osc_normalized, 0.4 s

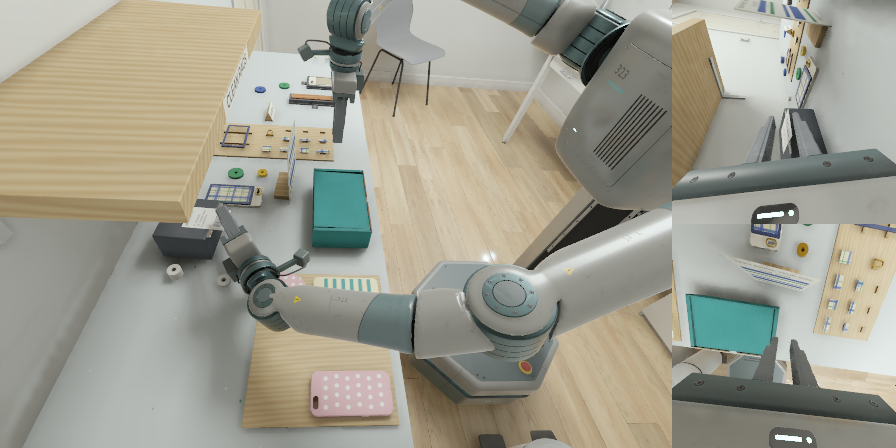R 657 -156 962, 0 -1 -100, 1 -100 1, 22. L 898 76 886, 49 -86 -16, -27 2 -96, 32. Base. Camera 718 538 1410, -8 -65 -75, -100 3 8

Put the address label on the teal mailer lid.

[-0.001, 0.002, 0.001, 0.000, 0.000, 0.000, 0.65, -0.001, 0.003, 0.001, -0.001, 0.002, -0.003, 1.00, 0.000, 0.000, 0.000]
